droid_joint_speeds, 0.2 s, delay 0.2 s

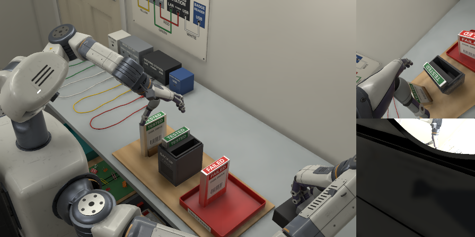R joints 95 69 -66 64 119 -115 -79, 477 -488 255, -1 0 -100, 0 100 0, 11, tips 15 32 124, 20 58 126, 4 58 125, -13 57 122, -28 54 109. L joints 107 34 -87 122 73 -86 80, 475 44 204, -1 -1 -100, -99 17 1, 96, tips 15 27 115, 21 -120 115, 4 -121 116, -12 -121 112, -28 -116 93. Torso joints 549. Base. Camera -154 -748 998, 52 59 -62, 76 -65 1

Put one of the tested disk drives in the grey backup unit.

[0.00, 0.00, 0.00, 0.00, 0.00, 0.00, 0.00, 1.00, 0.000, 0.000, 0.000, 0.000, 0.000, 0.000, 0.000, 0.000, 0.000, 0.000, 0.000, 0.000, 0.000, 0.000, 0.000, -0.02, 0.24, 0.02, 0.07, 0.01, 0.02, -0.18, 0.00, 0.000, 0.000, 0.000, 0.000, 0.000, 0.000, 0.000, 0.000, 0.000, 0.000, 0.000, 0.000, 0.000, 0.000, 0.000, 0.000, 0.000, 0.000, 0.00]
